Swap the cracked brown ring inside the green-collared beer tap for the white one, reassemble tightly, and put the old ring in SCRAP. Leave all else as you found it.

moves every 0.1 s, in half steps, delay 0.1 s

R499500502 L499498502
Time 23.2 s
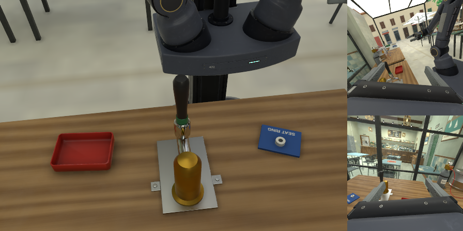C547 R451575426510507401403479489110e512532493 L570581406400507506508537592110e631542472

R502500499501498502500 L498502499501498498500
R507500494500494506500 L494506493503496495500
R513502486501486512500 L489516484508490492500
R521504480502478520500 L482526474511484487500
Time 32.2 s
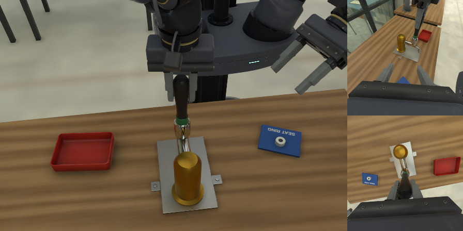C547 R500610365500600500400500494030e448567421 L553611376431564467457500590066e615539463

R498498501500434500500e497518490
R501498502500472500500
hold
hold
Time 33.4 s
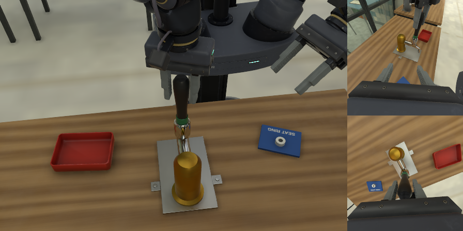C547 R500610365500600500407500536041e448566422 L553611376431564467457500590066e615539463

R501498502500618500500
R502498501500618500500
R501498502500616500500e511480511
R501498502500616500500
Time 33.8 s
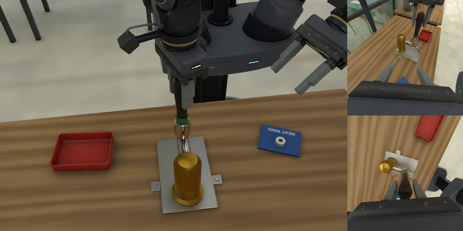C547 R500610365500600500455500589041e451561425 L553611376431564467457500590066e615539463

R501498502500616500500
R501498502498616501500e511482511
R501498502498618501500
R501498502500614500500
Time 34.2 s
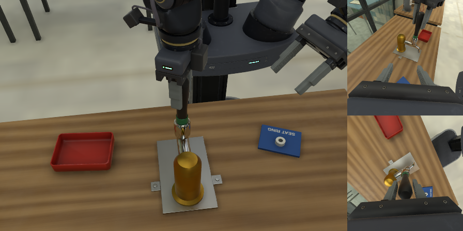C547 R500610365500600500546500589041e453556428 L553611376431564467457500590066e615539463

R501498502500616500500
R501498502500618500500e512486507
R501498504500616500500
R501498502499616498500
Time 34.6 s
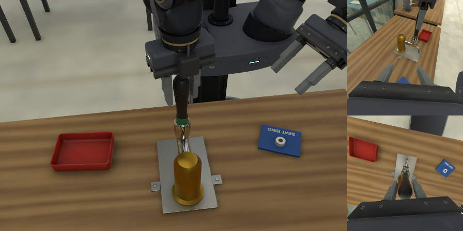C547 R500610365499600500593501536041e456553430 L553611376431564467457500590066e615539463

R501498502499614498500
R499498502500616500500e512488507
R501498502500616500500
R501500502500618500500
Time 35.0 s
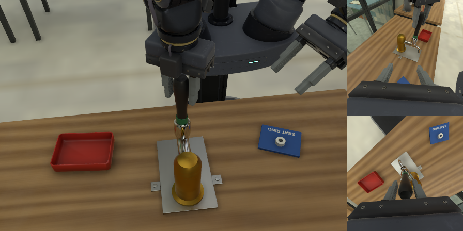C547 R500610365500600500590500456041e459549432 L553611376431564467457500590066e615539463

R501500504500618500500
R501498504500618500500e514492506
R501498502500614500500
R501498502500616500500
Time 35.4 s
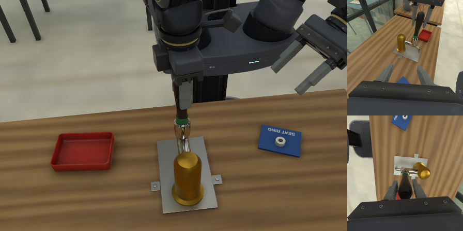C547 R500610365500600500517500401041e463547434 L553611376431564467457500590066e615539462

R501498502500618500500
R501498502500610500500
R499498502498570501500e504496501
R501498502498528501500
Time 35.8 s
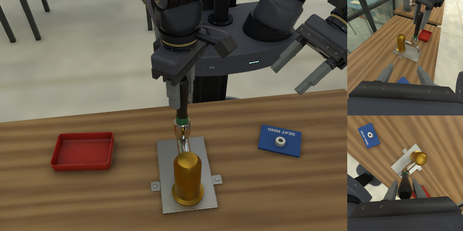C547 R500610365500600500442500418041e466544435 L553611376431564467457500590066e615539463

R499498502
R501498502500500500480
hold
hold
hold
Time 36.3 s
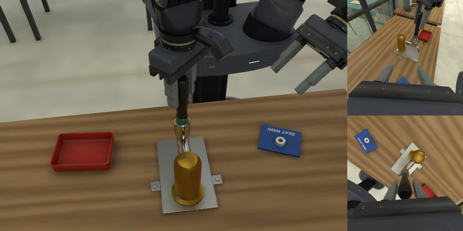C547 R500610365500600500438500422038e466544435 L553611376431564467457500590066e615539463

hold
hold
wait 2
R501498502500454500500
R501498502500406500500
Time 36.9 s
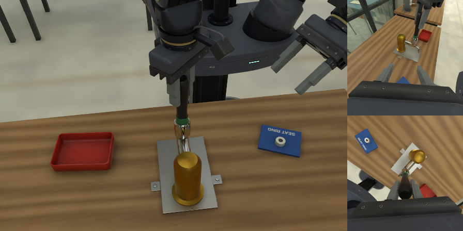C547 R500610365500600500439500420030e466544435 L553611376431564467457500590066e615539463

R501498502500382500500
R501498502500382500500e483514490
R501498502500384500500
R501498502500382500500
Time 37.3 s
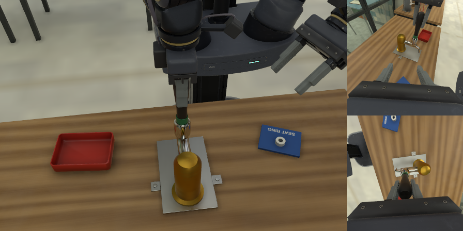C547 R500610365500600500516500401030e463546434 L553611376431564467457500590066e615539463

R501498502500382500500
R501498502500384500500e482516488
R501498502500382500500
R501498502500384500500
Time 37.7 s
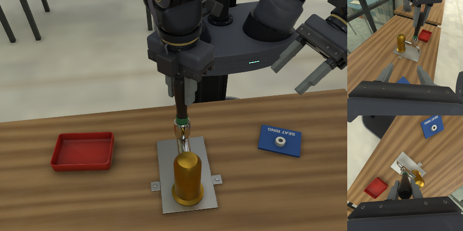C547 R500610365500600500584500446030e460549432 L553611376431564467457500590066e615539463

R501498502500382500500
R499498502500384500500e484520486
R499498502500384500500
R499498502500384500500
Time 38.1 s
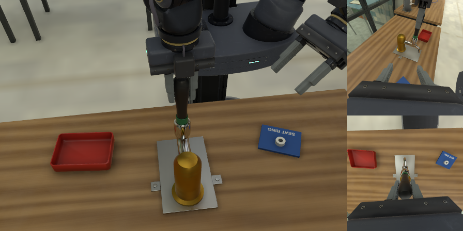C547 R500610365500600500596500526030e457552430 L553611376431564467457500590066e615539463

R499498502500384500500e486520487
R499498502500384500500
R499498502500384500500
R499498502500384500500e486524485
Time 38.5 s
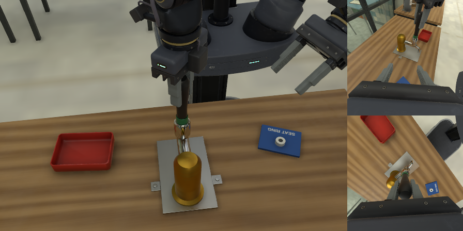C547 R500610365500600500554500584030e454555428 L553611376431564467457500590066e615539463

R499498502500384500500
R499498502500384500500
R499498502500386500500e487524485
R499498502500382500500
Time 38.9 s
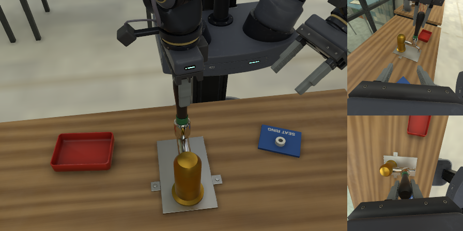C547 R500610365500600500465500594030e451560426 L553611376431564467457500590066e615539463

R499498502500382500500
R499498502500384500500e490526486
R499498502500384500500
R501498502500382500500
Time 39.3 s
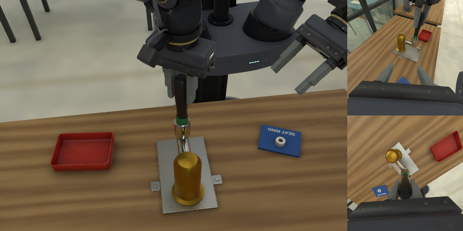C547 R500610365500600500407500536030e449564423 L553611376431564467457500590066e615539463

R501498502500382500500e493528483
R501498502500392500510
R501498502500432500500
R501498502500472500500
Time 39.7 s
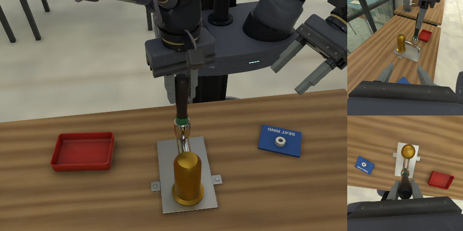C547 R500610365500600500408500460030e447570420 L553611376431564467457500590066e615539463

hold
hold
R501500502
R501500502500508500500
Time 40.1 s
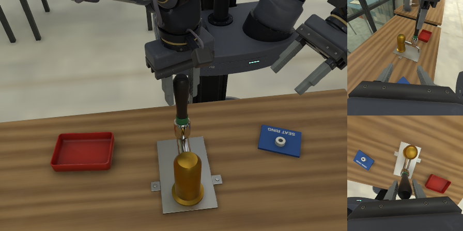C547 R500610365500600500411500455040e447570420 L553611376431564467457500590066e615539463

R501498502500546500500
R501498504500588500500e504486507
R501498504500610500500
R501498502500616500500
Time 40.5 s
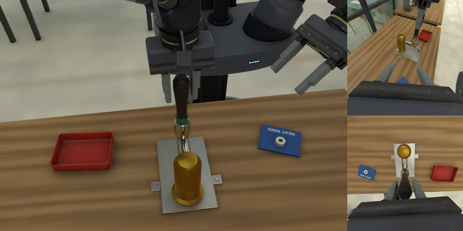C547 R500610365500600500400500495040e448568421 L553611376431564467457500590066e615539463

R501498502500616500500e510478512
R501498502498618501500
R501498502498616501500e509482510
R501498502500616500500
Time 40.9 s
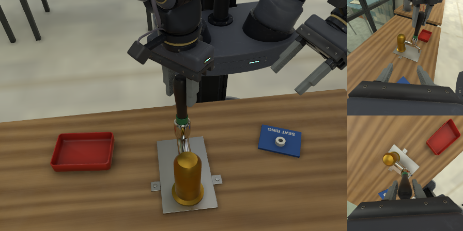C547 R500610365500600500422500563040e449563424 L553611376431564467457500590066e615539463

R501498502500616500500
R501498502500616500500
R501498504500616500500e511482511
R501498502499616498500
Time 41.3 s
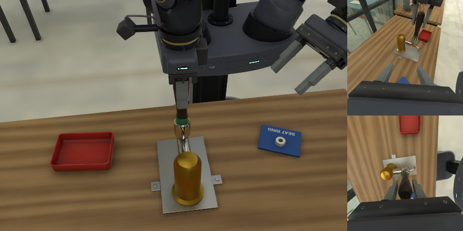C547 R500610365500600500505500600040e452558426 L553611376431564467457500590066e615539463

R501498502500618500500
R501498502500618500500e513482509
R501498504500616500500
R501498502500618500500
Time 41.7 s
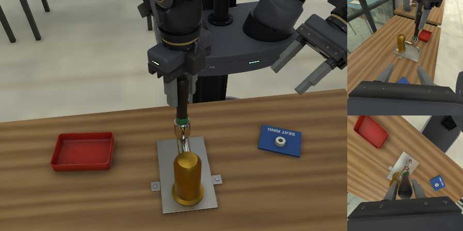C547 R500610365500600500577500564040e455554429 L553611376431564467457500590066e615539463

R501498502500616500500e515486508
R501498502500616500500
R499500502500616500500
R501498502500618500500
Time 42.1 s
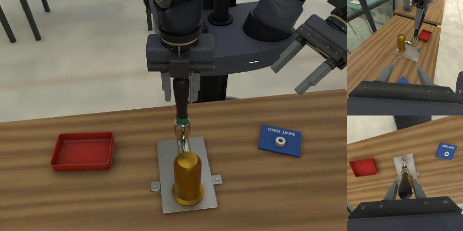C547 R500610365500600500599500485040e458551431 L553611376431564467457500590066e615539462

R501498504500618500500e512490507
R501498504500616500500
R499498502500616500500
R501498502498618501500
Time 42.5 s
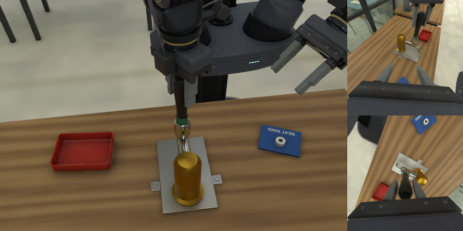C547 R500610365500600501564500423040e461548433 L553611376431564467457500590066e615539463

R501498502498616501500e512492505
R501498502500618500500
R499498502500618500500
R501498502500610500500
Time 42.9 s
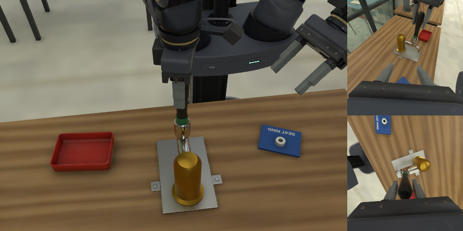C547 R500610365500600500475500403040e464546434 L553611376431564467457500590066e615539463

R501498502500570500500
hold
R501500502498504501500
R501500502498500501480
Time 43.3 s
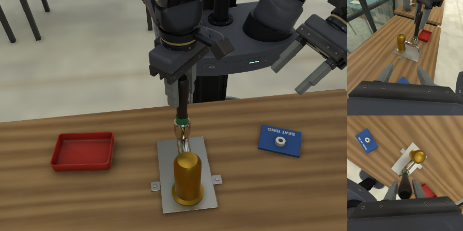C547 R500610365500600500438500421040e466544435 L553611376431564467457500590066e615539463

hold
hold
hold
hold
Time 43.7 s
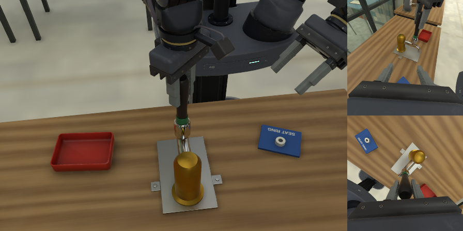C547 R500610365500600500438500422030e466544435 L553611376431564467457500590066e615539463

hold
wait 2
R501498502500454500500
R501498502500408500500e485512492
R499498502500386500500
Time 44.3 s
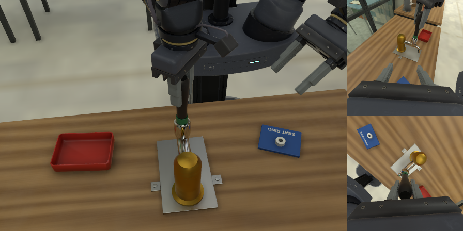C547 R500610365500600500456500410030e466544435 L553611376431564467457500590066e615539463

R499498502500384500500
R499498502500382500500
R501498502500382500500e482514488
R501498502500384500500
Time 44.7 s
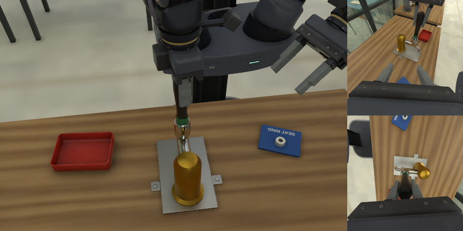C547 R500610365500600500536500407030e463546434 L553611376431564467457500590066e615539463

R501498502500382500500
R499498502500386500500
R499498502500386500500e484518488
R499498502500384500500
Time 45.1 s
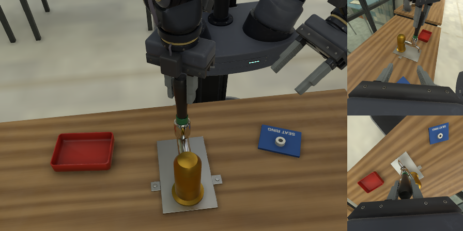C547 R500610365500600500590500456030e459549432 L553611376431564467457500590066e615539463

R501498502500382500500
R501498502498384501500e484520486
R501498502498384501500
R501498502500382500500
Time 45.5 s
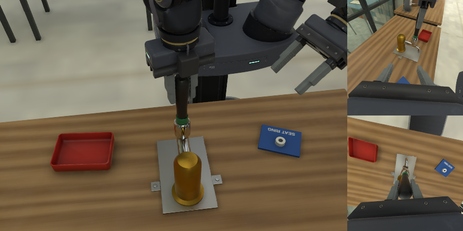C547 R500610365500600500589500545030e456553430 L553611376431564467457500590066e615539463

R501498502498382501500
R501498502498382501500e486522485
R501498502500382500500
R501498502500384500500
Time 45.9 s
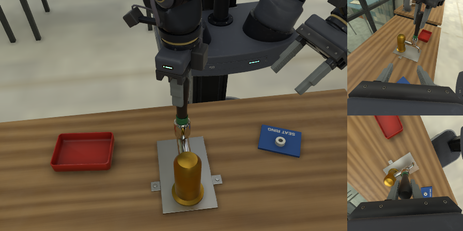C547 R500610365500600500526500597030e453556428 L553611376431564467457500590066e615539463

R501498502498384501500e488522487
R501498502500382500500
R501498502500384500500
R501498502498382499500e487526485
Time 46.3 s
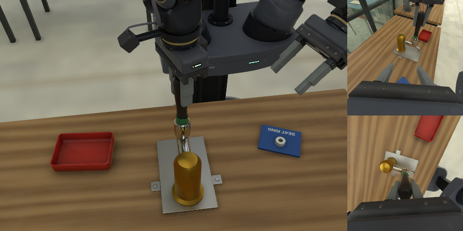C547 R500610365500600500446500584030e451561425 L553611376431564467457500590066e615539463

R501498502500382500500
R501498502500386500500
R501498502499384498500e492526486
R501498502500384500500
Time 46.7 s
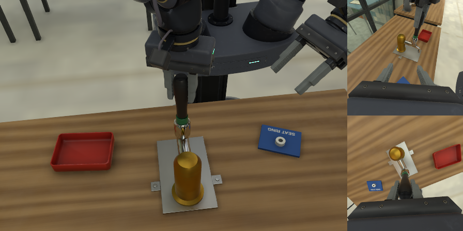C547 R500610365500600500403500526030e449566422 L553611376431564467457500590066e615539463

R501498502500390500510
R501498502499430498500
R501498502500474500500
Re500508494
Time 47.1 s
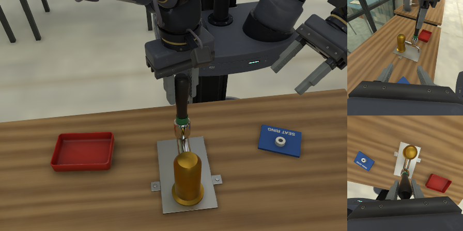C547 R500610365500600500410500456039e447570420 L553611376431564467457500590066e615539463

R501498504500508500500
R501498504499546498500
R501498504500588500500
R501498502500612500500e507480510
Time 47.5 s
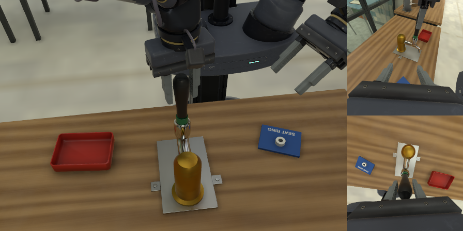C547 R500610365500600500403500475040e447569420 L553611376431564467457500590066e615539463

R501498502500618500500
R499498502500616500500
R501498502500616500500e510478512
R501498502500618500500
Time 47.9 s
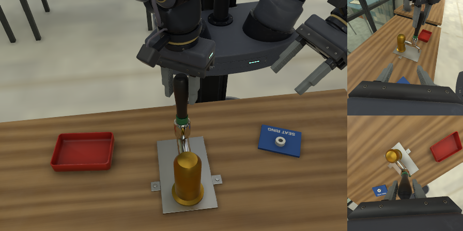C547 R500610365500600500416500554040e449564423 L553611376431564467457500590066e615539463

R501498502500618500500
R501498502500616500500e511482511
R501498504500616500500
R501498502500616500500
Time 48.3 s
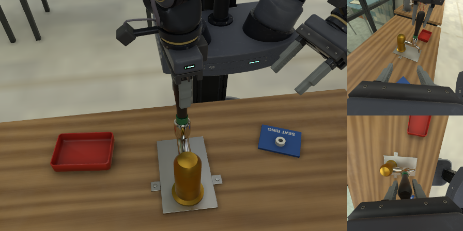C547 R500610365500600500484500599040e451560426 L553611376431564467457500590066e615539463

R501498502500618500500e513480509
R501498502500618500500
R501500502500616500500
R501498504500616500500e513484509
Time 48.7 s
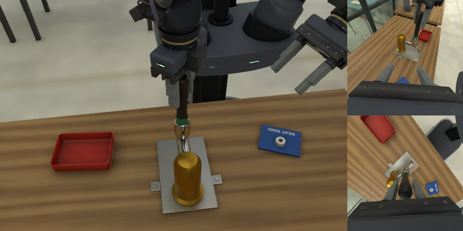C547 R500610365500600500563500578040e454555428 L553611376431564467457500590066e615539463

R501498502500616500500
R501498502500618500500
R501498502500618500500e515486508
R501498502500616500500
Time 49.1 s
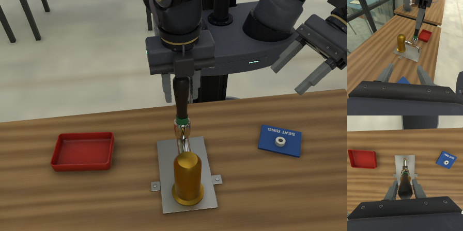C547 R500610365500600500600500506040e457551431 L553611376431564467457500590066e615539462

R499498502500618500500
R501498502500616500500
R501498504500616500500e512492507
R501498502500616500500
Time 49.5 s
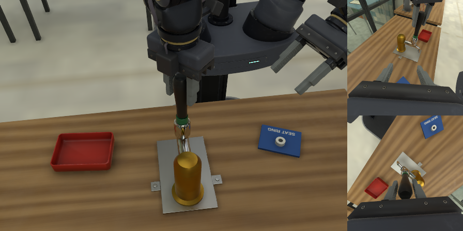C547 R500610365500600500571500430040e460548433 L553611376431564467457500590066e615539462

R499498502500618500500
R501498502498616501500
R501498502500618500500
R501498502500616500500e511494503
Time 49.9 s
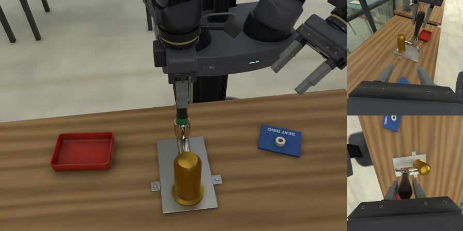C547 R500610365500600500495500400040e464546434 L553611376431564467457500590066e615539463

R501498502500608500500
R501500502500570500500
R501498502500528500500
hold
